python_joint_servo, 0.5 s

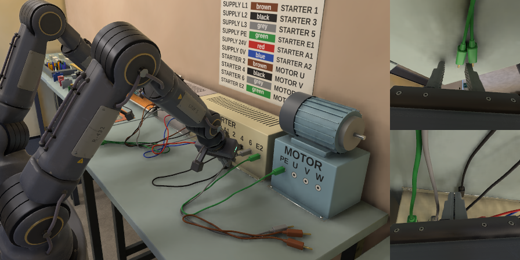R joints -7 32 -2 101 -15 12 -12, 593 -128 40, 57 27 -78, -42 91 0, 0. L joints -38 35 -54 110 -16 62 136, 345 322 17, -35 33 -88, -68 -73 0, 37. Torso joints 435. Base. Camera 6 -831 526, 52 76 -39, 83 -56 0
right.servo_j([-0.124, 0.565, -0.033, 1.771, -0.265, 0.209, -0.205])
right.gripper.move(0.000)
left.servo_j([-0.666, 0.615, -0.948, 1.922, -0.286, 1.089, 2.377])
left.gripper.move(0.037)
torso.move(0.435)
base.move(0.000, 0.000, 0.000)

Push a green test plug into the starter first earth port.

right.servo_j([-0.189, 0.619, -0.073, 1.728, -0.266, 0.201, -0.162])
right.gripper.move(0.022)
left.servo_j([-0.702, 0.612, -0.947, 1.943, -0.279, 1.094, 2.406])
